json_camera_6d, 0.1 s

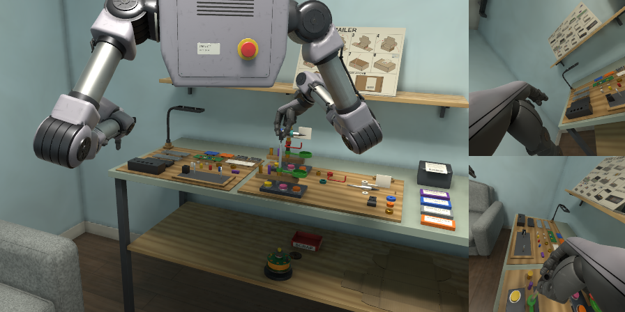R 174 -84 1491, -24 96 12, -60 -25 76, 11, tips 15 32 124, 21 57 125, 5 58 125, -12 43 56, -28 40 51. L -385 -75 1355, -8 67 74, 9 74 -67, 96, tips 15 12 123, 26 -105 124, 5 -106 125, -16 -106 122, -40 -102 103. Base. Camera 1377, 2 -95 -30
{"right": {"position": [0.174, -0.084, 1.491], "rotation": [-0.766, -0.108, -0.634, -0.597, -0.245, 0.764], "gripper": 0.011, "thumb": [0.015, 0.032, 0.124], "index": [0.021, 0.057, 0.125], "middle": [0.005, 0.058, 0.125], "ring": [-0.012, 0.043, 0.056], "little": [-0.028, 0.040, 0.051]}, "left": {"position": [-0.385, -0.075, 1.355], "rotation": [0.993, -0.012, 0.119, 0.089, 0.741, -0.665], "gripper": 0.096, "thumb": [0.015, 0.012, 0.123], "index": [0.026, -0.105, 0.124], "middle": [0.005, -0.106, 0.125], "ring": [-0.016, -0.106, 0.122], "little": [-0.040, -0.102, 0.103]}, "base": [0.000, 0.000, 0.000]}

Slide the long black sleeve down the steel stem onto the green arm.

{"right": {"position": [0.173, -0.075, 1.493], "rotation": [-0.766, -0.106, -0.634, -0.597, -0.248, 0.763], "gripper": 0.000, "thumb": [0.016, 0.044, 0.120], "index": [0.021, 0.052, 0.123], "middle": [0.005, 0.052, 0.123], "ring": [-0.012, 0.043, 0.056], "little": [-0.027, 0.040, 0.052]}, "left": {"position": [-0.385, -0.075, 1.355], "rotation": [0.993, -0.012, 0.119, 0.089, 0.741, -0.665], "gripper": 0.096, "thumb": [0.015, 0.012, 0.123], "index": [0.026, -0.105, 0.124], "middle": [0.005, -0.106, 0.125], "ring": [-0.016, -0.106, 0.122], "little": [-0.040, -0.102, 0.103]}, "base": [0.000, 0.000, 0.000]}
